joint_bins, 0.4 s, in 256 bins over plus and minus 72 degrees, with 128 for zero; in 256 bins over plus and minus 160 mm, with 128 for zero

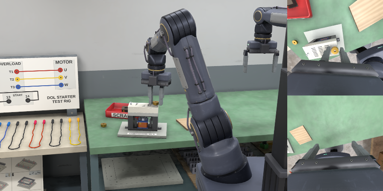R joints -40 25 -15 74 -12 91 27, 450 -76 238, 0 0 -100, 0 -100 0, 110. L joints 6 1 -9 104 -20 71 -31, 359 363 129, 0 0 -100, -38 -92 0, 32. Torso joints 437. Base. Camera -1059 454 577, 96 -3 -29, -3 -100 0

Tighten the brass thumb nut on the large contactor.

128 128 128 128 128 128 128 255 127 128 127 128 128 128 211 73 128 128 128 128
